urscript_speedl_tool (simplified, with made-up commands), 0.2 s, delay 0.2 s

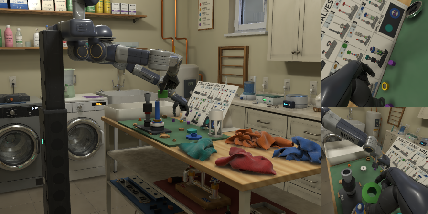R 17 209 2001, -43 89 18, 39 0 92, 33, tips 15 13 124, 15 78 125, 6 45 63, -10 43 56, -22 42 51. L 131 387 2263, 1 97 26, -100 0 5, 40, tips 16 -9 124, 15 -84 126, 6 -44 74, -10 -40 66, -22 -39 60. Base. Camera 451, 0 15 99, 100 0 0

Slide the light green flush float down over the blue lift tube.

right: speedl(in_tool([-0.006, -0.028, 0.052, 0.00, 0.00, 0.00]), a=5)
right: rq_move(208)
right: set_thumb([0.000, 0.000, 0.000])
right: set_index([0.000, 0.000, 0.000])
right: set_middle([0.000, 0.000, 0.000])
right: set_ring([0.000, 0.000, 0.000])
right: set_little([0.000, 0.000, 0.000])
left: speedl(in_tool([0.000, 0.000, 0.000, 0.00, 0.00, 0.00]), a=5)
left: rq_move(149)
left: set_thumb([0.000, 0.000, 0.000])
left: set_index([0.000, 0.000, 0.000])
left: set_middle([0.000, 0.000, 0.000])
left: set_ring([0.000, 0.000, 0.000])
left: set_little([0.000, 0.000, 0.000])
set_base([0.000, 0.000, 0.00])
